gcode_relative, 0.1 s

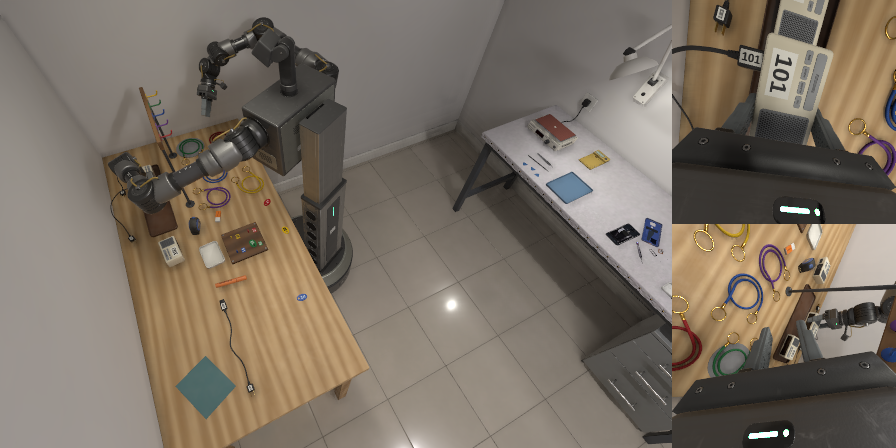R 520 85 288, -33 66 -68, -31 60 73, 35. L 540 488 105, 32 -15 -94, -43 -90 0, 70. Base. Camera -763 873 1450, 30 -47 -83, -81 -58 3

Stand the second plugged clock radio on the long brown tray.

T2 G91 G1 X0.3 Y0.4 Z-10.1 A0.0 B0.0 C0.0 S59.8
